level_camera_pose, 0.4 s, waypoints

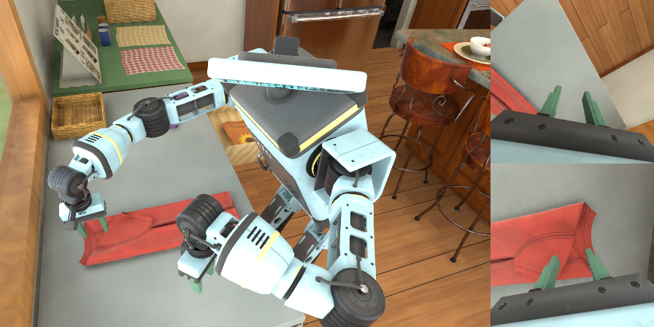R -395 887 697, 10 99 5, -94 11 -33, 50. L -54 752 465, 0 100 0, -44 0 -90, 40. Base. Camera 1741, 4 65 76, 100 -5 0
R401722424510599505406511467050 L486688366500600500456500410040 B500500500

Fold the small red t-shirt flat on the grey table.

R401731422509599504406510467050
